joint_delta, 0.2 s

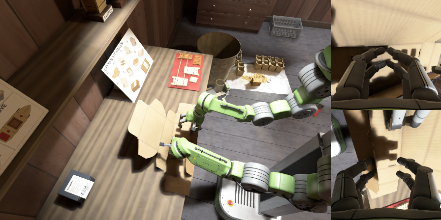R joints -17 -7 61 65 42 -129 60, 556 -72 76, 29 1 -96, 96 4 29, 57, tips 18 -40 147, 18 34 146, -18 34 146, -18 -37 146. L joints -7 -1 64 37 54 -102 135, 601 39 20, 21 -40 -89, 4 -91 42, 4, tips 19 10 147, 18 -10 147, -18 -7 145, -18 10 147. Torso joints 678. Base. Camera 510 454 996, 17 -54 -83, -96 -27 -3

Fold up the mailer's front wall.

R484410543566502482523493t500504499i500496500m500496500r500507499 L499496486502488514486500i500500500m500456507r500499499 T499
